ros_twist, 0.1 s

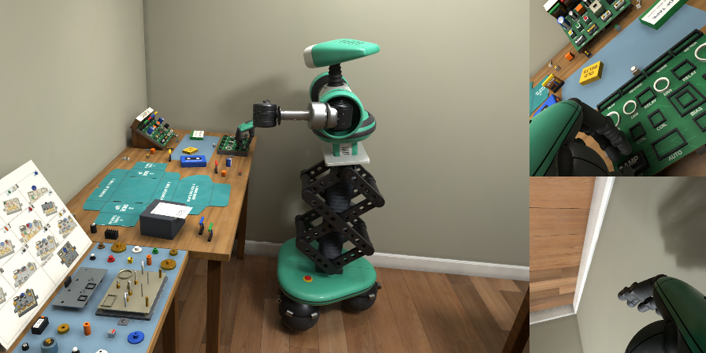R -200 -287 452, -95 32 -1, -20 -63 -75, 96, tips 15 -12 123, 21 106 124, 4 106 125, -13 107 122, -28 104 102. L 450 -95 856, 1 1 -100, -100 0 -1, 11, tips 15 -33 124, 24 -58 126, 7 -59 125, -10 -40 66, -21 -39 59. Base. Camera 303 1826 1546, 2 -91 -41, -100 -5 7

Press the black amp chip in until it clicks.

right_twist: {linear: {x: 0.000, y: 0.000, z: 0.000}, angular: {x: 0.00, y: 0.00, z: 0.00}}
right_gripper: {position: 0.096}
right_thumb: {thumb_x: 0.000, thumb_y: 0.000, thumb_z: 0.000}
right_index: {index_x: 0.000, index_y: 0.000, index_z: 0.000}
right_middle: {middle_x: 0.000, middle_y: 0.000, middle_z: 0.000}
right_ring: {ring_x: 0.000, ring_y: 0.000, ring_z: 0.000}
right_little: {little_x: 0.000, little_y: 0.000, little_z: 0.000}
left_twist: {linear: {x: 0.000, y: 0.000, z: 0.000}, angular: {x: 0.00, y: 0.00, z: 0.00}}
left_gripper: {position: 0.002}
left_thumb: {thumb_x: 0.000, thumb_y: -0.009, thumb_z: 0.000}
left_index: {index_x: 0.000, index_y: 0.015, index_z: 0.001}
left_middle: {middle_x: 0.000, middle_y: 0.013, middle_z: 0.000}
left_ring: {ring_x: 0.000, ring_y: 0.000, ring_z: 0.000}
left_little: {little_x: 0.000, little_y: 0.000, little_z: 0.000}
cmd_vel: {linear: {x: 0.000, y: 0.000}, angular: {z: 0.00}}
